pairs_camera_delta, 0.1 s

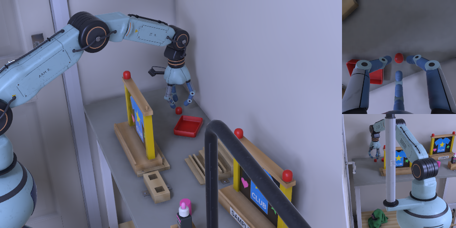R 26 -45 2060, 5 85 53, 65 -43 63, 38, tips 0 -27 147, 24 14 147, -24 13 147. Base. Camera 1100, -5 -85 -53

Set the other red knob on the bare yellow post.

position x=+1 y=+20 z=+12 rotation rx=-0.1 ry=+0.0 rz=-0.1 grip=-10 thumb thumb_x=+0 thumb_y=+5 thumb_z=+0 index index_x=-5 index_y=-3 index_z=+0 middle middle_x=+5 middle_y=-3 middle_z=+0 | base forward=+0 left=+0 turn_left=+0.0
